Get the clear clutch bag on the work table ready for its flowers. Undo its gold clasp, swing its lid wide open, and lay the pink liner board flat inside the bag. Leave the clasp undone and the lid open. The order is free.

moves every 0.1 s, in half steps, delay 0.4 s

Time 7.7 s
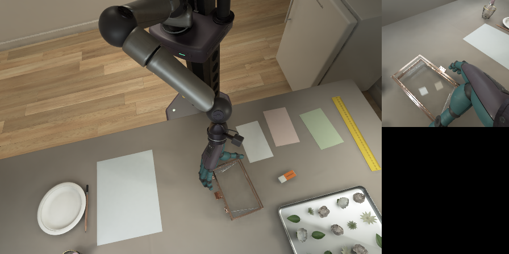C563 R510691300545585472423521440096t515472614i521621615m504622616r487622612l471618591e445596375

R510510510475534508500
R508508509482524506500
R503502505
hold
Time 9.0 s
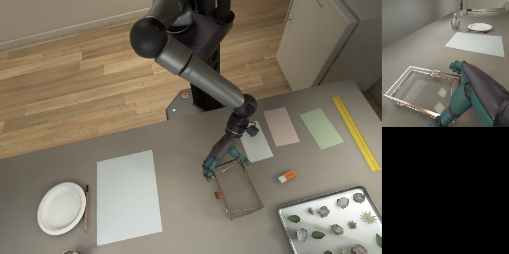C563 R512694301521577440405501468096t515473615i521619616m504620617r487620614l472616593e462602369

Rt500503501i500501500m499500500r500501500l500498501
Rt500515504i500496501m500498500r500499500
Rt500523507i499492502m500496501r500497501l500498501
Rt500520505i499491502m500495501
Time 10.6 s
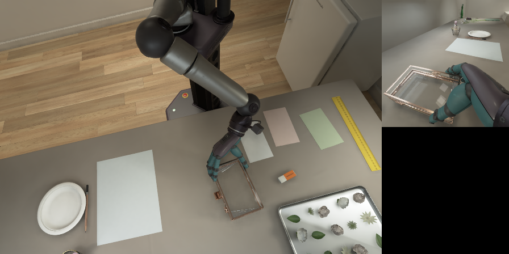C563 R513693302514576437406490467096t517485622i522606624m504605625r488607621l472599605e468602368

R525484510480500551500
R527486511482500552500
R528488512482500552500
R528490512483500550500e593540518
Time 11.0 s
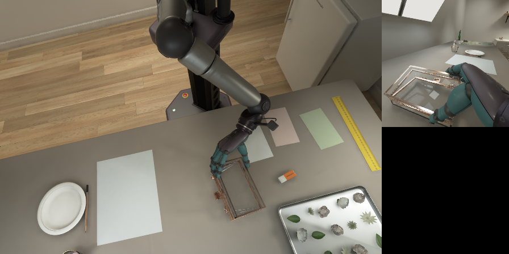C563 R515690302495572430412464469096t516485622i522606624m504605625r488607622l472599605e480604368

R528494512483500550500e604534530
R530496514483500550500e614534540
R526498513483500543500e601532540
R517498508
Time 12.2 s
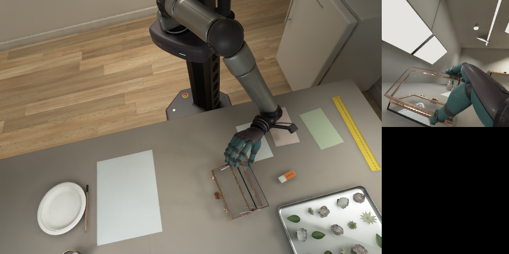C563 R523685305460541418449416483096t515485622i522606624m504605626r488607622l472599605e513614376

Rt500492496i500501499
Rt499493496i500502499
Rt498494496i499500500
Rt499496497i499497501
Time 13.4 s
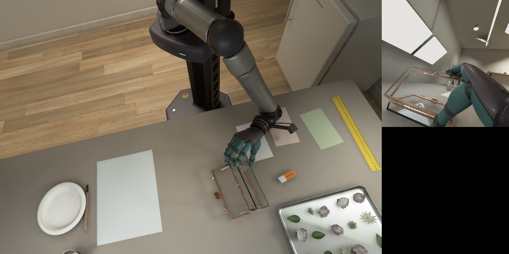C563 R523685305460541418449416483096t514471615i522609623m504606626r487606622l472599605e513615376

R548488526498490499500e539490531
R548492526498490499500m500499500e533496526
R548496526500490497500
R547500525501490498500
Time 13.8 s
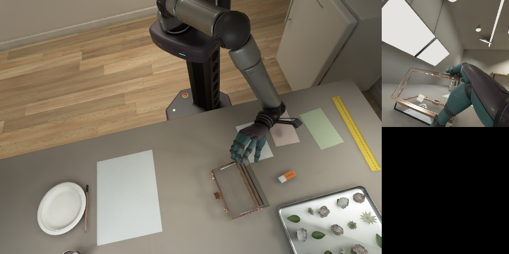C563 R529682308464541416451415480096t514471615i522608623m504606626r487607622l472599605e518612380

R545498523501490498500
R537482522503490500500
R525462520504492501500
R513462513504494501500r499498500
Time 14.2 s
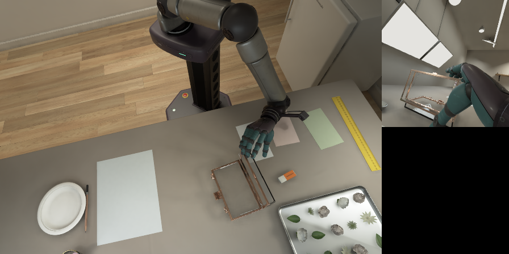C563 R537681311468541414452415478096t514471615i522608623m504605626r488607621l472599605e523610384

hold
R502488504t500498499
hold
Ri499502499
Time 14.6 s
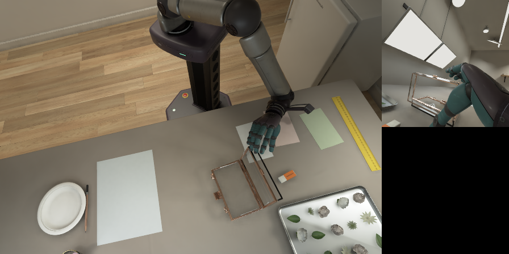C563 R543678314473542414453416474096t514471615i522608623m504605626r487603622l472599605e525608387

Rt500497498
Rt504500500i500504498m500501500
Rt529521507i504514493m500510499r500503499
Rt557562500i508525485m501523495r497515495l496506497
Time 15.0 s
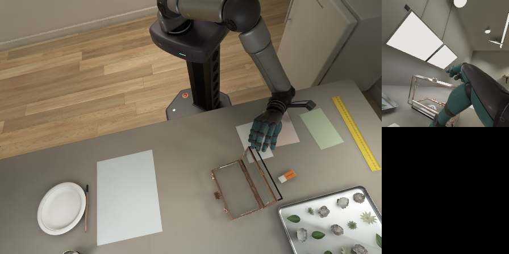C563 R543676315473543414454416472096t514472616i522608623m504605626r487603622l472599605e524604387

Rt554597478i511531476m501542480r494533484l488515490
Rt528591466i509526476m502538478r492533481l484520484
Rt500561471m501524482r494525481l486517483
Rt491527486m501511489r496512488l490509488
Rt493510495m500504494r498508491
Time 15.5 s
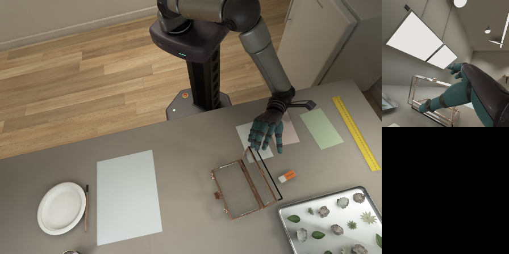C563 R543676315473543414454416472096t559507621i527626614m504622623r485613619l470602604e524604388

Rt496504498l497502496
R505504509506494502500i499490511m500490510r502488512l501494505
R520512523515484507500m500490510r501489512
R533518539524474509500i499492508r501489510l501495505
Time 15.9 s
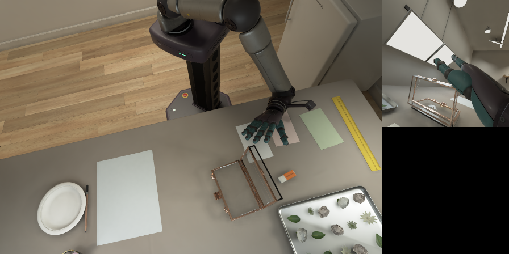C563 R543676315473543414454416472050t571585588i534645594m506654602r478644598l453620588e524604388

R541522548530468511500i499495504m500494504r502483512l501496503
R543524552533466513500i499495503m500495503r502480512l501495503
R546526552533466513500i499495503m500494503r501490507l501494503
R546528552534466515500i499494503m500493503r501492504l501493503
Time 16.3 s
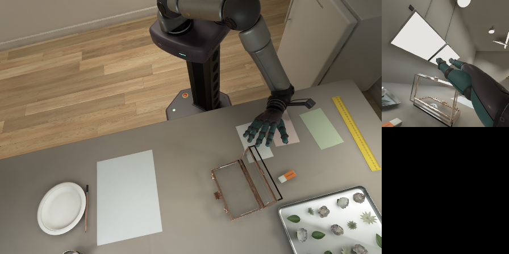C563 R545678316477546415457416467036t569588586i533634607m506643613r478637606l454613595e524603388

R544526551533466513500i499493502m500492503l502493502
R544526551533466513500i499490503m500490503r501495502l500501498
R544526551534466512500l501497500
R545528549536466513500i500499501m500500499l500499500
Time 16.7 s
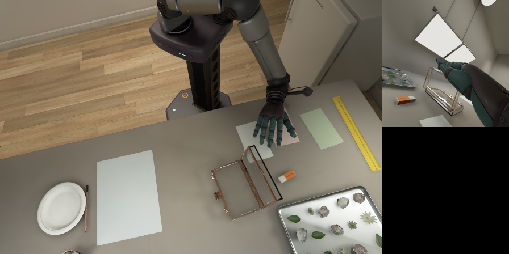C563 R553682324488559421471421446026t569588586i531625614m506632622r480620617l456604601e523597391

R545528549536466513500i500499501m500499500l501496502
R547528550534464515500
R548526549533464513500
R539522541528470510500
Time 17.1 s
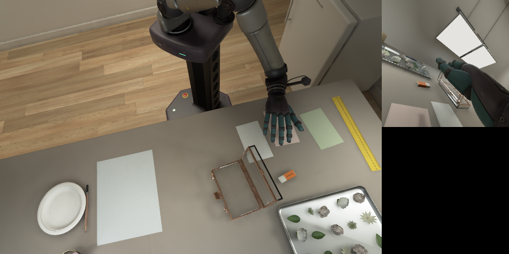C563 R560687333497573431488432428016t569588586i530615617m506623625r481615619l457600602e521592393

R524512527
hold
hold
hold
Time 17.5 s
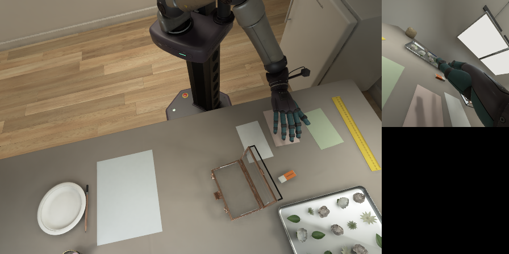C563 R568692341502584446508446416016t569588586i530615618m506622624r481615619l458597603e519587393

hold
R499498502500500500500
hold
R499500502
Re507500501
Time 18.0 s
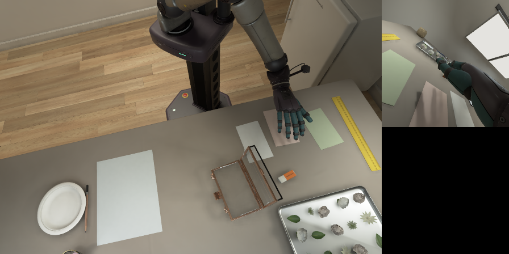C563 R570694343504587452514452414016t569588586i530615618m506622625r481615619l458597603e517586393

Re510500497
R499500502e512496494
Re515496491
R497502500e517496488
Re518494487
Re520494488
Re520494488
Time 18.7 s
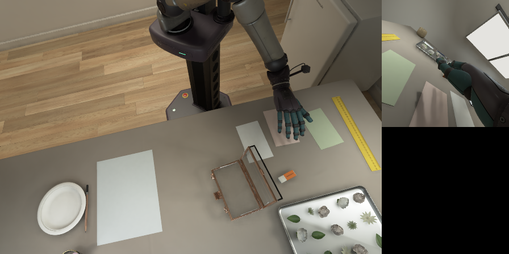C563 R571694343504587451514451414016t569588586i530615618m506622625r481615619l458597603e518585393

Re520494488
Re520494488
Re519494489
Re517494491
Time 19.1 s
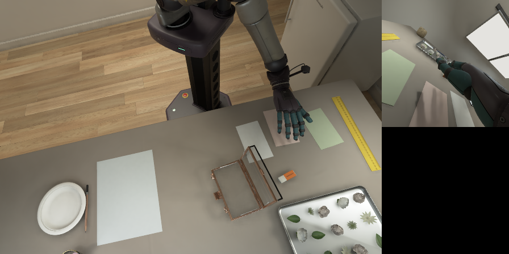C563 R570694343504587451514451414016t569588586i530615618m506622625r481615619l458597603e521584392

R499498502e516494492
Re515494491
Re512496494
Re509496495
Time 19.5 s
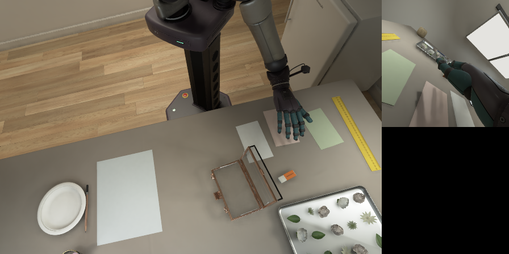C563 R570694343504587452514452414016t569588586i530615618m506622625r481615619l458597603e524583390

R499498502
R499496502e504498498
hold
hold
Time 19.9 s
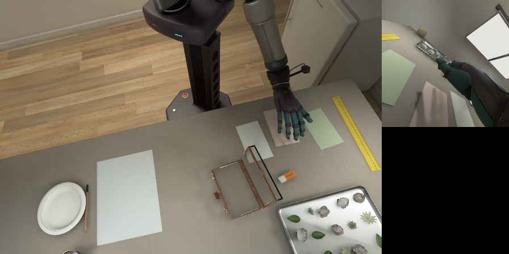C563 R570694343504587452514452414016t569588586i530615618m506622625r481615619l458597603e526582389

hold
hold
Re493504492
Re468518467
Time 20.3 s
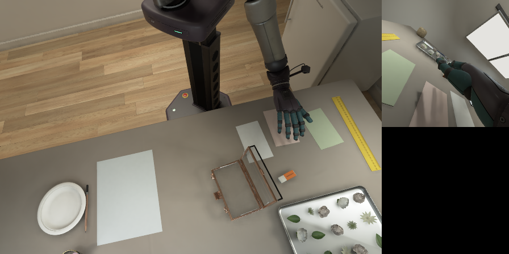C563 R570694343504587451514451414016t569588586i530615618m506622625r481615619l458597603e527581388

Re439534441
R497500500500500500500e422552428
Re417564428
Re414570434
Re414580441
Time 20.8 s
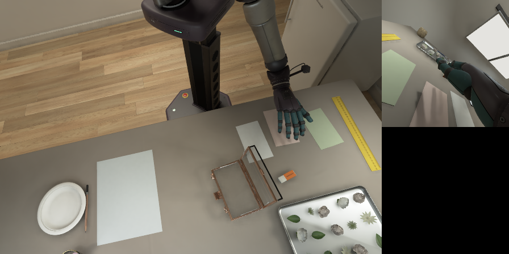C563 R571694344504587452514452414016t569588586i530615618m506622625r481615619l458597603e526582387

Re409586448
Re410592456
R497496500
hold
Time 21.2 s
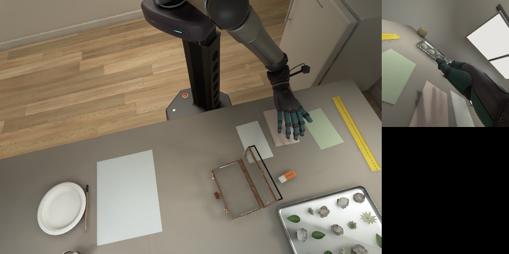C563 R570694344503588452515452414016t569588586i530615618m506622625r481615619l458597603e513591376

R500516497
R500542490
R501566483500500497500e435638489
R502578481e437648493
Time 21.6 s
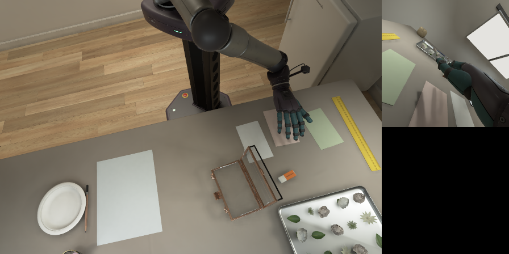C563 R570694343503588452514452414016t569588586i530615618m506622625r481615619l458597603e503601369

R495574481
R496560486500500497500
R498550496
R499540502
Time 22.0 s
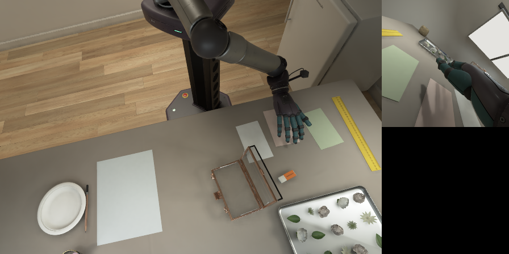C563 R571701342504588452515452414016t569588586i530615618m506622625r481615619l458597603e501607369

R497526510
R496514525
R493504543500490500500
R491502562500476500500
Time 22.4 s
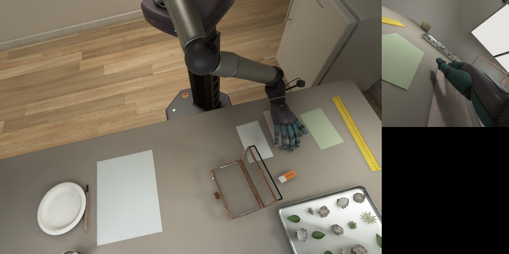C563 R571711339505588452514452413016t569588586i530615618m506622625r481615619l458597603e495623369

R487500574500466500500
R482500580500460500500i500499500m500497502
R478500582500456500500e467480487
R475500580500456500500i500498500m500496502
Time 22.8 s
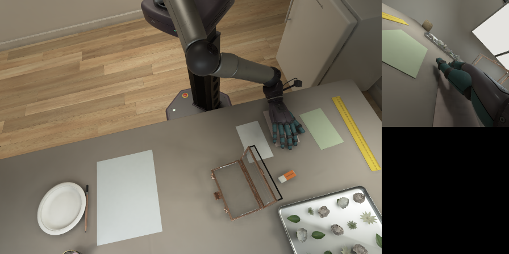C563 R570714343506588452516452414017t569588586i530615618m505624624r481615619l458597603e496626369

R469500577500454500500
R464500577500456500500m501495502
R459500574502460501500
R455498572503466500500
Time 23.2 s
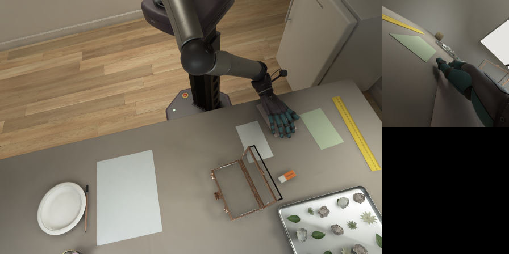C563 R568714355517587454534451420017t569588586i530615618m505624624r481615619l458597603e492622368

R464486555503476500500i500500501m501495502
R477470533501486498500
R479458519498490496500
R472454519494488488500m500501500
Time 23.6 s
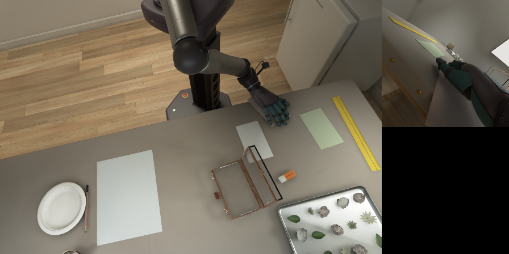C563 R563714367527587459552451430016t569588586i530614617m505623624r481615619l458597603e488619366

R459456526492482481500m499503499
R448460533491476473500
R442462538491474470500i500500499e425502494
R439464541489472468500m500501499e423510497
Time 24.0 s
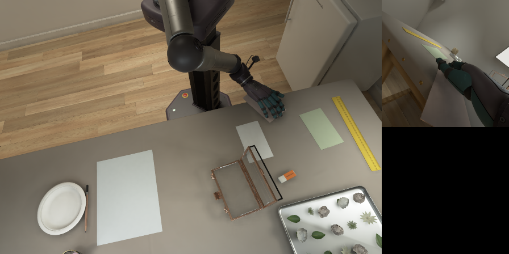C563 R558709373532587462558451435014t569588586i530614618m506619626r481615619l458597603e484614365

R438464543489472468500e432508499
R438466543489472468500e452502500
R438466543491472467500e460498499
R438466543491470467500e465504503
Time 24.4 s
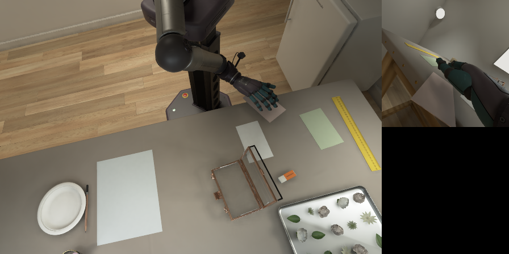C563 R551703378548579463558439445015t569588586i530614618m505622625r481615619l458597603e477612363

R438466543491470467500
R439466541491472470500
R453474534493478477500
hold
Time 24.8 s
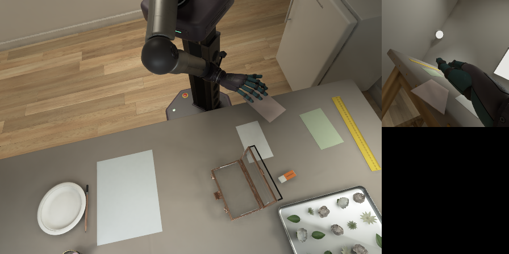C563 R542697384566567467553427458016t569588586i530614617m505622625r481615619l458597603e467613363

R488494511498494493500
hold
hold
R499498502
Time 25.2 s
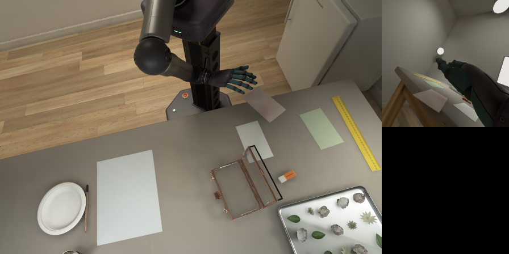C563 R534692389579555474547418468016t569588586i530614617m505622625r481615619l458597603e462614364

Rt501499500i500501500
Rt509484508i498504498m500501499r500501500
Rt508449525i495509495m500504495r501504497l501504498
Rt484414531i493512492m499507491r504509493l505512494
Rt446400516i493511491m499506487r505511491l508517490
Rt440424497i496507494m499505488r505512489l509519487
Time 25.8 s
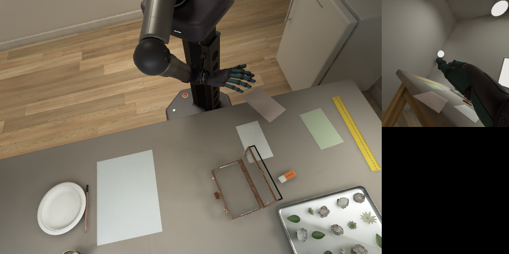C563 R533691391581553476545416470016t569588586i530614617m505622625r481615619l458597603e462614364

Rt462460488r503507493l506516487
Rt484484490r501504494l504510490
Rt495494495
R500500503t498507505i500494505m500494505r500492506l503494506
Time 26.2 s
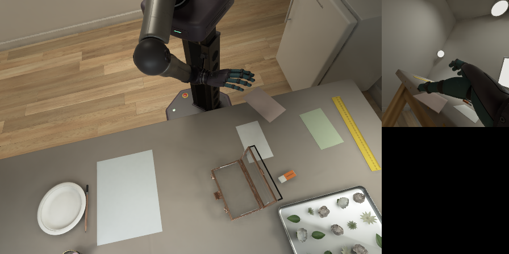C563 R533691390581553476545416470096t557506620i523626610m505627616r485623613l462609598e462614364

R502510504t499512509i500488510m500488510r500489510l503490511
R506520505500504500500t499511508m500488509r500489509l502490510
R508528506t499508505i500489509m500488509r500488508l501490508
R509532505500506500500i500488508m500488508r500487508l500489508
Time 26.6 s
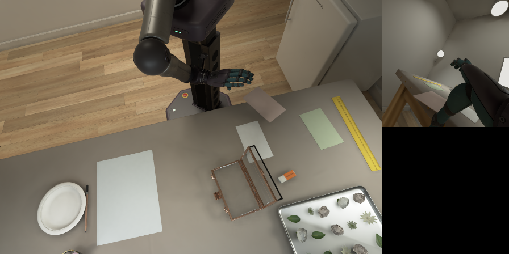C563 R533691390581553476545416470096t517464608i521630607m504630608r487630605l469624584e462614364

R509534505500506500500t500503502i500487508m500488507r500488506l500489507
R509534505500506500500t500503501i500484505m500487503r500488503l500490506
R509534505500506500500t500504502i500486503m500487501r500489501l501493504
R509532505500506500500t500508504i500488501m500487500r500487500
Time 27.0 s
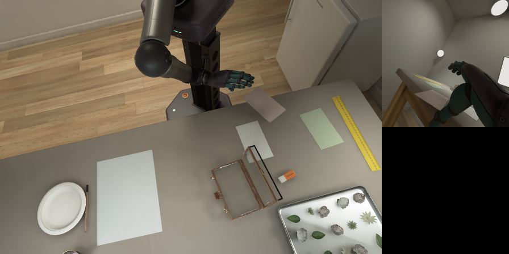C563 R533693391581553475545416469096t515476617i521618617m504617619r487617615l472613596e462617364

R510530503498506499500t500511505i500493499m500487501r500487500
R514526501t500512503i500492499m500488500r500488500l500499501
R520522498500504500500t500512502i500490500m500488500r500487500
R524516496t500511501i500489500m500488500r500488500l500498501
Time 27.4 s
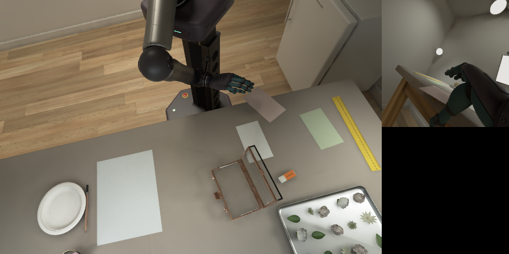C563 R535699391580553473544416467096t515481620i521598627m504601625r487601621l472600604e462623365

R529512492t500512500i500489500m500488500r500488500l500491504
R533508491t500511500i500489500m499488500r500488500l500491503
R537506489t500510500i500488500m499489500r500490500l500491502
R537504489t500510500i500494500m500495500r500495500l500487501
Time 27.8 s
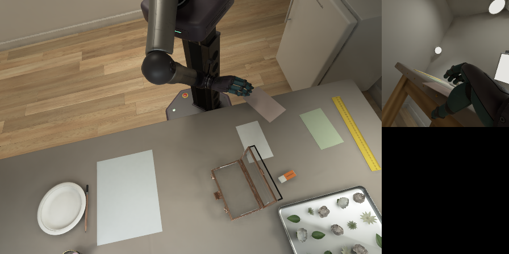C563 R537704391580552470543416467076t515495624i521587626m504585625r487585621l472598606e463629367

R526502493t500510500i500494500m500496500r500497500l500488500
Rt500511500l500489500
Rt500512500l500490500
R502498501t500502499i500497499
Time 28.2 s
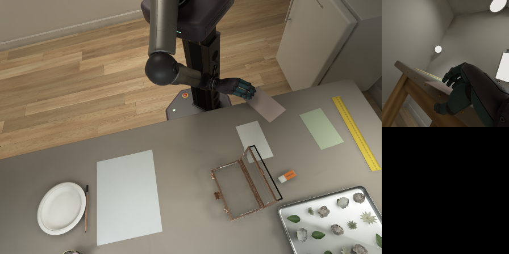C563 R542705389580553470543416466048t515509625i521572626m504570625r487570621l472588609e465630367

Rt500506499i500496499m500498500
Rt500502500i500499500m500499500
Rt500508499i500498499m500499499
Rt500503500i500497500m500495500r500496500l500494500
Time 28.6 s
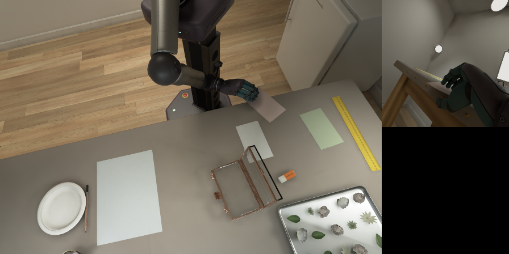C563 R545706388579553470543416466030t515521625i521567626m504566625r487567621l472573609e466631367

Rt500504500i500496500
Rt500503501r500495500l501494500
Ri500496501m500495500r500495500l501494500
Rt500504500i500496500m500495500r500495500l500494500
